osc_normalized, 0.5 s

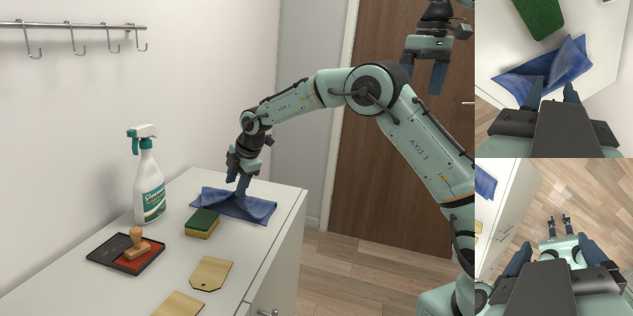R 296 27 374, 0 0 -100, 0 -100 0, 94. L 515 401 85, 35 9 -93, 91 19 36, 43. Camera -277 728 500, 86 -36 -36, -38 -93 2

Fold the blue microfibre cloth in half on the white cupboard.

[0.000, 0.000, 0.000, 0.000, 0.000, 0.000, -1.00, 0.010, -0.076, 0.031, -0.162, 0.273, 0.446, 0.01]
